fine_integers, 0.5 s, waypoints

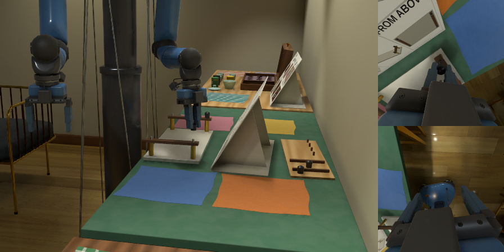R 527 -142 992, 0 0 -100, 0 -100 0, 94. L 291 283 939, 11 7 -99, 53 -85 0, 21. Base. Camera 1809 190 1338, -97 5 -26, 5 100 2
52717,-14167,99188,31414,-2,-7,9400,29099,28293,93898,-29826,-8566,-1999,2095,0,0,0

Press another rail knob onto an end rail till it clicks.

52717,-14164,99189,31415,-2,-5,9400,29123,28303,93028,-29825,-8560,-1999,21,11,-5,0
